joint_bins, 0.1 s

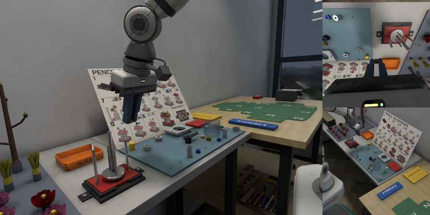R joints -18 10 119 -13 35 33, 529 118 132, 32 -4 -95, 10 100 -1, 12. Torso joints 390. Camera 184 458 245, 57 -80 -19, -82 -58 -5

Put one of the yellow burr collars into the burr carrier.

118 126 125 124 136 142 0 128
